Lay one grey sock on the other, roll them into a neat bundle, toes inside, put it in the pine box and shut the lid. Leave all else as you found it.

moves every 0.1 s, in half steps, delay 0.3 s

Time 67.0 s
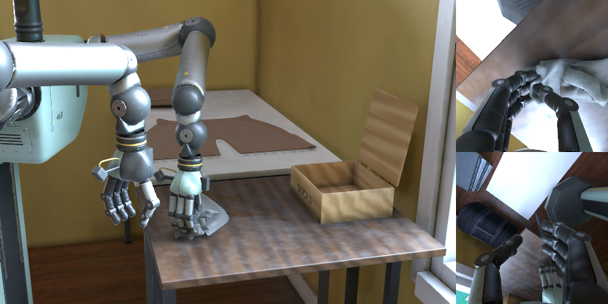C518 R454624533498600502417497555031t500475645i523524647m500524646r477524646e405538481 L476658595494599489548513587001t500511645i523499646m500491648r477500646e481550667

hold
hold
L501498506
hold
hold
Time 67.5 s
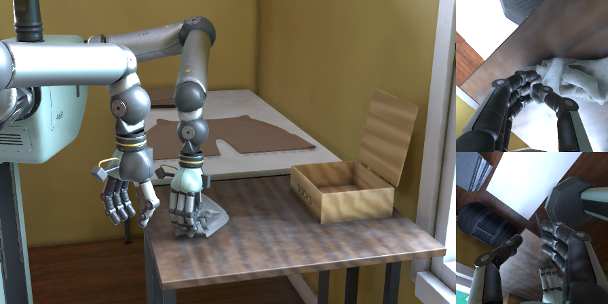C518 R454624533498600502417497555031t500475645i523524647m500524646r477524646e405538481 L476657594493599488548514587001t500511645i523499646m500491648r477500646e481550670

L499500502
hold
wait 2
L513486528480500509500
L531474555461500520500
L540476572453500524500e482532672
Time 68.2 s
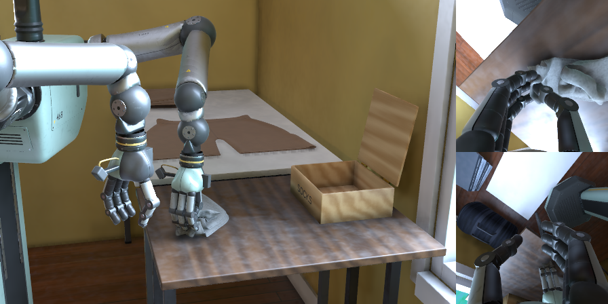C518 R454624533498600502417497555031t500475645i523524647m500524646r477524646e405538481 L476657595493599488548514587001t500511645i523499646m500491648r477500646e481550670

L538486568455500525500
L536500561453500527500
L532516556453502527500
L527524550457500522500
L522522540466500517500
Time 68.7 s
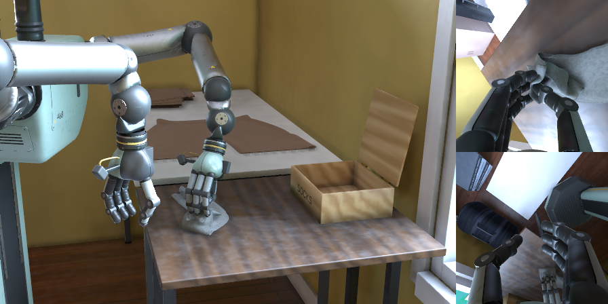C518 R454624534498600502417497555031t500475645i523524647m500524646r477524646e405538481 L485653608475586455542551575001t500510645i523499646m500491648r477500646e477556703

L510512523481500511500t500498499i500496500m500503498r500496500
Lt500505500i500489501m500496499r500488501
L497496498t500509500i500484501m500492498r500483501
L495494496t500510500i500486501m500491499r500485501
L497494498
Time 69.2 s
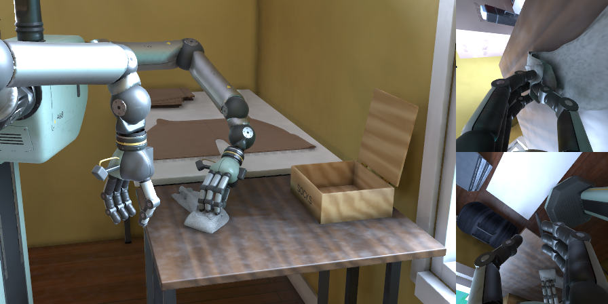C518 R454624533498600502417497555031t500475645i523524647m500524646r477524646e405538481 L490657617462564433531577556002t500510645i523497646m500491648r477499646e471571719

Lm500497500
L502494507t500502500m500499500
L506490515
L508490519
L508490519498500499500
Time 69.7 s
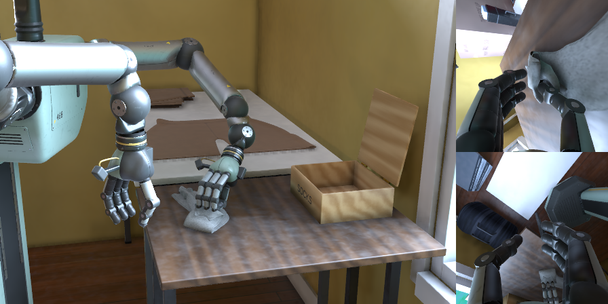C518 R454624533498600502417497555031t500475645i523524647m500524646r477524646e405538481 L490656617463564433531577556019t500519645i523482647m500482647r477482647e471571719

L508486516
L504480511504500498500t500502500i500498500m500498500r500498500
L498470499519500489500t500505500i500495500m500495500r500495500e506454487
L490464487535500482500t500509500i500491500m500491500r500491500
L485460478544500476500
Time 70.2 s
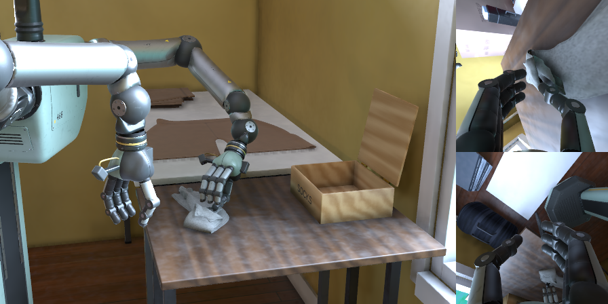C518 R454624533498600502417497555031t500475645i523524647m500524646r477524646e405538481 L492653621463564433531577556020t500520645i523482647m500482647r477482647e470569721

L483462474545500475500t500501500i500499500m500499500r500499500
L481472469545500475500t500502500i500499500m500499500r500499500
L478482467547500476500t500504500i500496500m500496500r500496500
L477488464548500474500t500507500i500493500m500493500r500493500e522434372
L476494463545500475500e512438356
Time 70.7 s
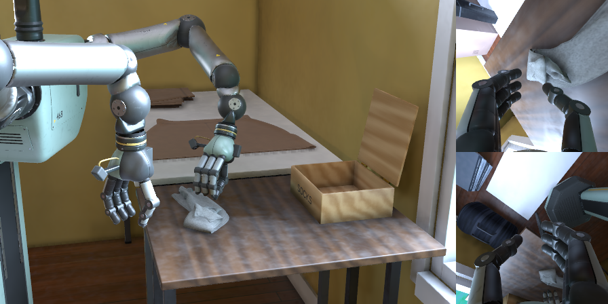C518 R454624533498600502417497555031t500475645i523524647m500524646r477524646e405538481 L490645617478588459543547577034t500527645i523475647m500475647r477475647e473553713

L474496462545500475500e501450340
L476498466543500475500
L485498478528500484500
L494498495
hold
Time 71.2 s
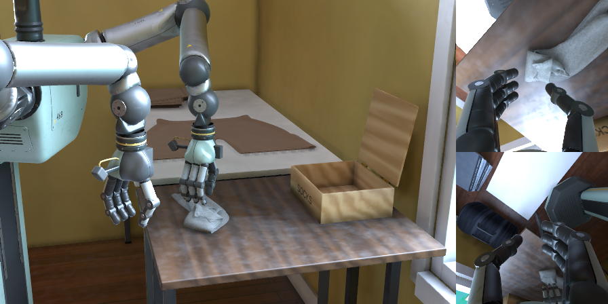C518 R454624533498600502417497555031t500475645i523524647m500524646r477524646e405538481 L485643609501600501549499587046t500533645i523468647m500469647r477469647e477537679

hold
L501526506503502500500t500501500i500499500m500499500r500499500
L502552507505504497500
L501558506
L499546507t500501500m500499500
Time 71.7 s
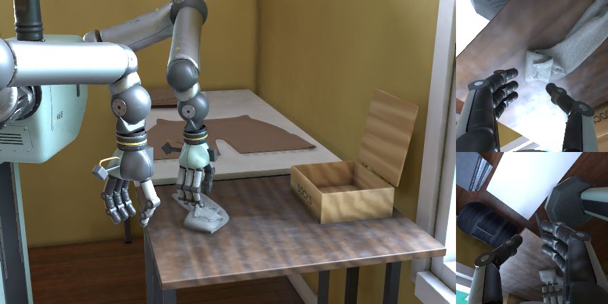C518 R454624533498600502417497555031t500475645i523524647m500524646r477524646e405538481 L484643607506599509548490587047t500533645i523468647m500468647r477468647e475534666

L499540507500500500500
L499536504
L499534502
L497530500t500498500i500502500m500502500r500502500
L499518502t500495500i500506500m500505500r500505500
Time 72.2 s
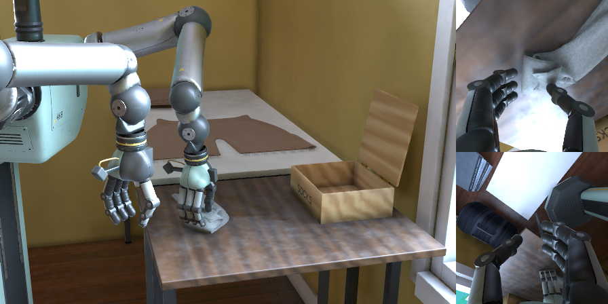C518 R454624533498600502417497555031t500475645i523524647m500524646r477524646e405538481 L484657608507599512550487586049t500534645i523468647m500467647r477468647e478543662

L501506506e500500497
L502502507t500495500i500506500m500505500r500505500
L502502507t500495500i500506500m500505500r500506500
L502502507t500495500i500506500m500505500r500506500
L501500508t500495500i500506500m500505500r500506500
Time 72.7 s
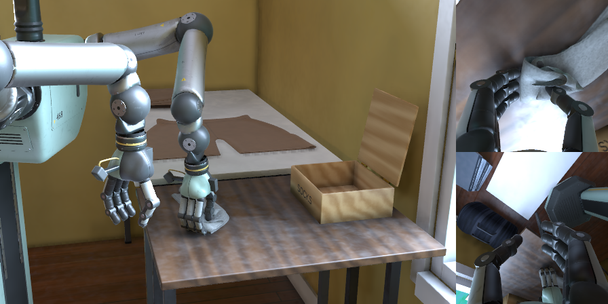C518 R454624533498600502417497555031t500475645i523524647m500524646r477524646e405538481 L485662609507599512550486586043t500532645i523472647m500471647r477471647e479547661

L501502508t500495500i500506500m500505500r500506500
L502502507t500495500i500506500m500505500r500506500
L502502507t500496500i500506500m500505500r500506500
L501502508t500496501i500506500m500505500r500506500
L501504508t500496501i500506500m500505500r500506500
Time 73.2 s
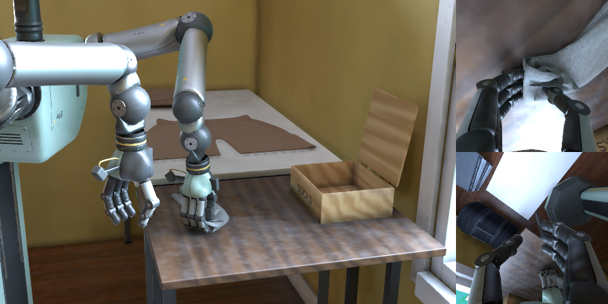C518 R454624533498600502417497555031t500475645i523524647m500524646r477524646e405538481 L485662610507599512550486586030t500526645i523480647m500478647r477479647e479546662

L502504507t500496501i500506500m500505500r500506500
L502504507t500495500m500505500
L501504508t500495500i500503499m500506500
L501504508t500495500
L501506508t500495500
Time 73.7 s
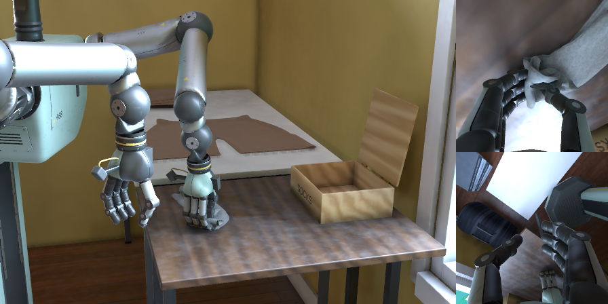C518 R454624533498600502417497555031t500475645i523524647m500524646r477524646e405538481 L486662611507599512550486586019t500521645i523488647m500484647r477487647e479546663

Lt500497499i500504499m500503499r500504499
Lt500494498i500506498m500505498r500506498
Lt500491496i500508497m500507497r500508497
L499504504498500503500i500507498
L501492508487500507500
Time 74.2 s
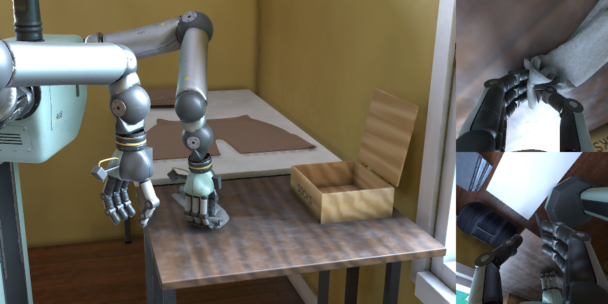C518 R454624533498600502417497555031t500475645i523524647m500524646r477524646e405538481 L487662613507599512550486586011t500516644i523490647m500488647r477490647e479546664

L504482514477500513500
L506476518472500516500
L505472519469498516500
L503474522469492514500
L500478526470486512500
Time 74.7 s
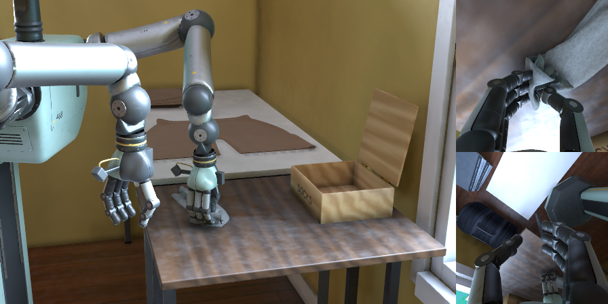C518 R454624533498600502417497555031t500475645i523524647m500524646r477524646e405538481 L488660614501600501550499587007t500514643i523494646m500490646r477495645e480546673

L500480528472482513500e479516598
L499480530472482513500
L499484530472482513500
L501490531470480512500
L501496531470478509500t500493498
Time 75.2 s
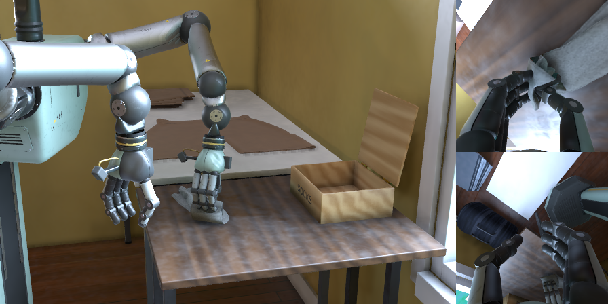C518 R454624533498600502417497555031t500475645i523524647m500524646r477524646e405538481 L488654620490596474539528588007t500514643i523495646m500489646r477495645e477549700

L500500533472478506500
L501504534473476505500
L501508531472476506500m500506498
L500510528472478506500i500503499
L500512528473478505500
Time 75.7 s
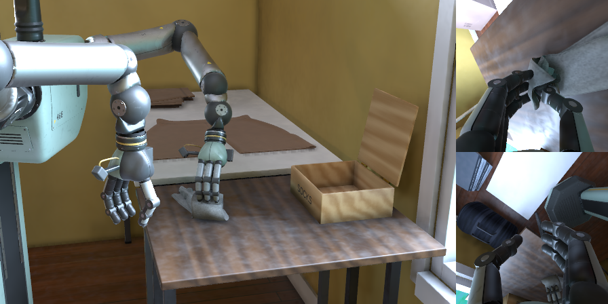C518 R454624533498600502417497555031t500475645i523524647m500524646r477524646e405538481 L489652627490584447518554582007t500513643i523495646m500489647r477495645e466558725

L500512526476482501500t500493498
L499512524480490499500e462524529
L498512522480492499500r500503499e471518523
L499512517483494499500t500493497
L497508510490496500500t500497498i500499499m500504498r500498500
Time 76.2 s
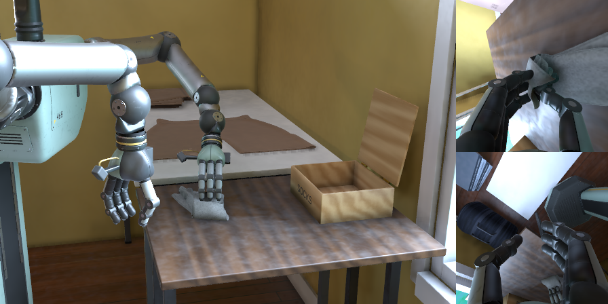C518 R454624533498600502417497555031t500475645i523524647m500524646r477524646e405538481 L489655634498569427501573569007t500513643i523495646m500489647r477495645e452569742

L499498502t500504500i500491500m500497499r500490501
L498494496t500509502i500486501m500492500r500485502
L498494496t500509502i500486501m500492500r500486502
L498496496t500508501i500491501m500493500r500491501
L498494499t500504500i500496500m500497500r500496500
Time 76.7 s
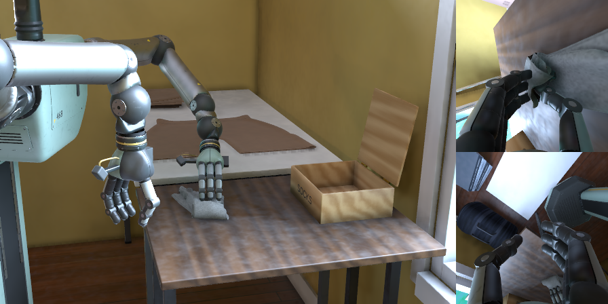C518 R454624533498600502417497555031t500475645i523524647m500524646r477524646e405538481 L489657637501561421499579561010t500514643i523491646m500487647r477491645e446572746

L498488512t500501500m500499500
L498482522
L497480523
L496476518502500501500t500502500i500498500m500498500r500498500
L498470503522500502500t500506500i500495500m500495500r500495500
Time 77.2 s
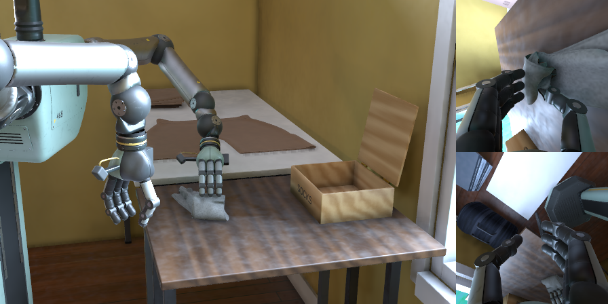C518 R454624533498600502417497555031t500475645i523524647m500524646r477524646e405538481 L490655638501562421499579562025t500522645i523480646m500480647r477480647e446571746

L499464489544500502500t500509500i500491500m500491500r500491500
L499462476554502502500t500511500i500489500m500489500r500489500e574430439
L499464469557502502500t500512500i500488500m500488500r500488500
L501470463557506499500i500492500m500492500
L501480457555512495500
